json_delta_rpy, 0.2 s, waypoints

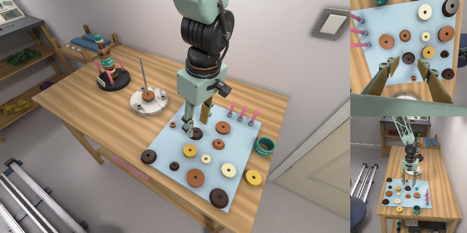R 718 -147 73, 0 0 -100, -97 26 0, 70. Camera 365 -294 567, 53 36 -76, 53 -85 -3

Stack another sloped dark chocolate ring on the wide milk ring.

{"arm": {"position": {"x": 0.0, "y": 0.0, "z": -5.0}}}
